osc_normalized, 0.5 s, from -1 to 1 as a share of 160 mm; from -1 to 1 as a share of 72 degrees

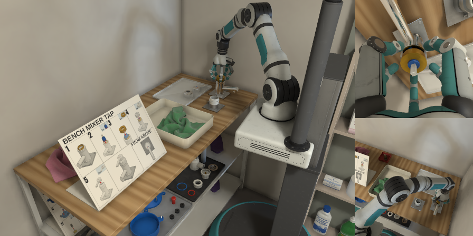R 495 -442 123, 0 0 -100, 99 11 0, 68, tips 0 -42 146, 40 -13 147, 25 34 147, -25 34 146, -40 -13 146. Base. Camera -122 1144 871, 43 -73 -53, -87 -50 -1

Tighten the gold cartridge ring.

[-0.005, -0.001, 0.002, 0.005, -0.006, 0.608, 0.25, 0.000, 0.039, 0.000, -0.043, 0.012, -0.007, -0.025, -0.030, -0.007, 0.018, -0.031, 0.000, 0.033, 0.007, 0.000, 0.000, 0.000, 0.000]
